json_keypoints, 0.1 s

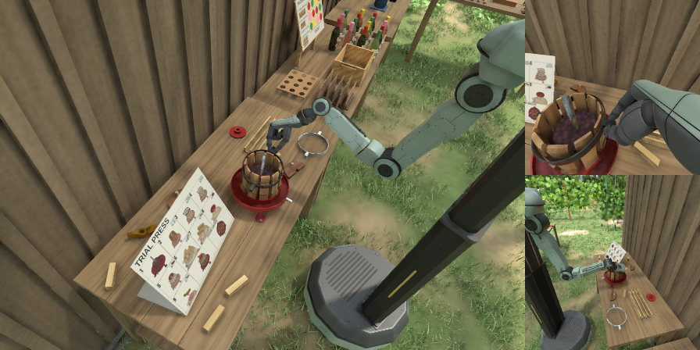R 585 250 214, -17 49 -86, 94 34 1, 1, tips 19 42 148, 21 69 150, 8 54 75, -14 52 67. Base. Camera -54 993 1158, 44 -48 -75, -67 -74 8
{"arm": {"points": [605.3, 191.8, 316.7, 575.1, 246.5, 213.8, 594.6, 253.5, 213.9], "thumb": [19.4, 42.0, 148.5], "index": [21.5, 69.2, 150.4], "middle": [8.5, 54.3, 75.4], "ring": [-13.6, 52.0, 67.1]}, "base": [0.0, 0.0, 0.000]}

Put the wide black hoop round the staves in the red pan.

{"arm": {"points": [605.6, 189.3, 297.8, 575.9, 243.8, 194.7, 594.7, 250.6, 194.7], "thumb": [22.3, 59.3, 142.5], "index": [24.1, 52.3, 144.2], "middle": [8.4, 53.4, 75.9], "ring": [-13.6, 52.1, 67.1]}}
